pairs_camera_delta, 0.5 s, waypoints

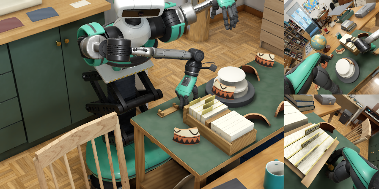R 212 50 2021, 25 78 58, -67 57 -48, 31, tips 15 23 125, 23 69 125, 6 69 125, -10 41 60, -22 40 54. L 336 -314 2034, 2 82 57, -46 -50 73, 96, tips 15 12 123, 21 -106 124, 4 -106 125, -13 -107 122, -28 -104 102. Base. Camera 1235, -2 -82 -57

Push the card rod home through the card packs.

R: position x=-4 y=-3 z=+5 rotation rx=+0.0 ry=+0.4 rz=+0.3 grip=+1 thumb thumb_x=+0 thumb_y=-1 thumb_z=+0 index index_x=+0 index_y=+1 index_z=+0 middle middle_x=+0 middle_y=+0 middle_z=+0 ring ring_x=+0 ring_y=-1 ring_z=+6 little little_x=+1 little_y=-1 little_z=+4 | L: position x=+0 y=+0 z=+0 | base forward=+0 left=+0 turn_left=+0.0
